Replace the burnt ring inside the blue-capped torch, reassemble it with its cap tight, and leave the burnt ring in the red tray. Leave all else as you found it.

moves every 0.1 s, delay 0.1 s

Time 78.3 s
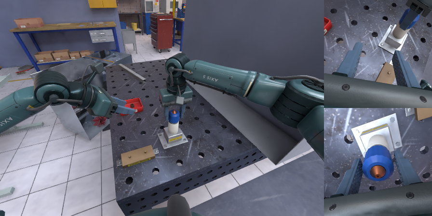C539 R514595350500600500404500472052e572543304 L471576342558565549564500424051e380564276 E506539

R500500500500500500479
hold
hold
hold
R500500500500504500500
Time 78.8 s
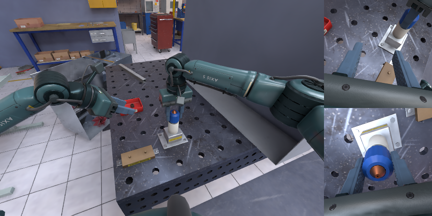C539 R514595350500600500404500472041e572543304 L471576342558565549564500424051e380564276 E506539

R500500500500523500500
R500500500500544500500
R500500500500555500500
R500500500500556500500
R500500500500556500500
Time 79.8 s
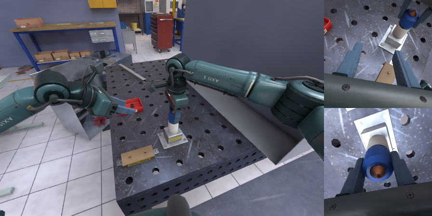C539 R514595350500600500483499599041e573543304 L471576342558565549564500424051e380564276 E506539

R499500500499557499500
R499500500499557500500
R499500500499556500500
R499500500499556500500
R500500500499556500500
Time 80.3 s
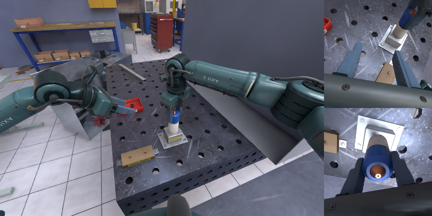C539 R514596350500600501582499557041e573543304 L471576342558565549564500424051e380564276 E506539

R500500500499557500500
R500500501499557500500
R500500501499556500500
R500500501499556500500
R500500501499557500500
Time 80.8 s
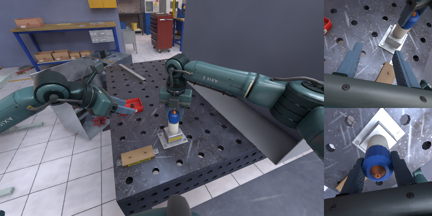C539 R514596350501600501590500456041e572544304 L471576342558565549564500424051e380564276 E506539

R500500501499556500500
R500500501499556500500
R500500501499557501500e500504500
R500500500499553501500
R500500500499534500500 L500500500
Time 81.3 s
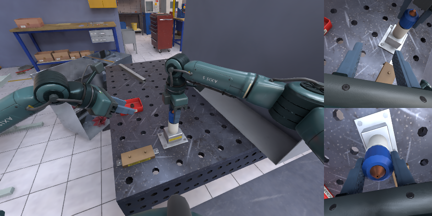C539 R513595350501600500510500401041e572544304 L471575342558565549564500424051e380564276 E506539

hold
R500500500500502501500
hold
hold
R500500500500500501510
hold
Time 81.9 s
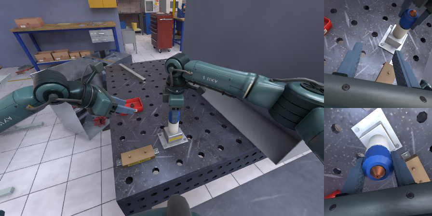C539 R513595350501600500499500400041e572544304 L471575342558565549564500424051e380564276 E506539

hold
hold
R500500500500496500500
R500500500500476500500
R500500500500456500500
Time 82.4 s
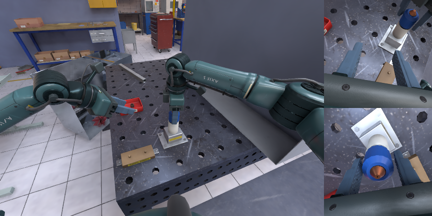C539 R513595350500600500505500400051e573544304 L471575342558565549564500424051e380564276 E506539

R500500500500446500500
R500500500500444500500
R500500500500443500500
R500500500500443500500
R500500500500443500500
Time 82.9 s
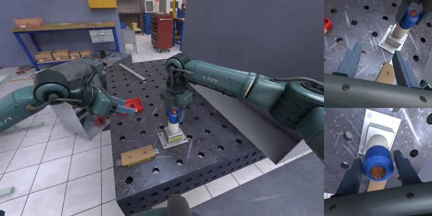C539 R514595350500600500587500450051e572544304 L471575342558565549564500424051e380564276 E506539

R500500500500444501500
R500500500500444501500
R500500500500443500500
R500500500501443500500
R500500500500443501500
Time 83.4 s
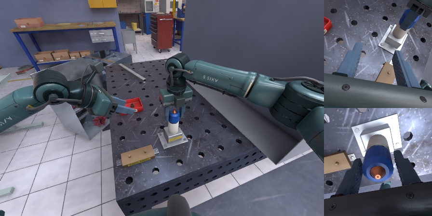C539 R513595350500600500587500550051e572543304 L471575342558565549564500424051e380564276 E506539

R500500500500443501500
R500500500500444500500
R500500500500444500500
R500500500500443500500
R500500500500443501500
